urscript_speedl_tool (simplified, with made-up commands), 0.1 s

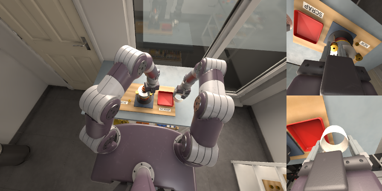R 303 781 440, 0 100 0, 99 0 -13, 84. L 56 691 410, 0 100 0, -98 0 -18, 25. Base. Head 7 60. Camera 885, 0 87 49, 100 0 0

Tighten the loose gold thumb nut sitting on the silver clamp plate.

right: speedl(in_tool([0.000, 0.000, 0.000, 0.00, 0.00, 0.00]), a=5)
right: rq_move(54)
left: speedl(in_tool([0.000, 0.000, 0.000, -0.01, 0.00, 1.79]), a=5)
left: rq_move(255)
set_base([0.000, 0.000, 0.00])
set_head([0.00, 0.00])
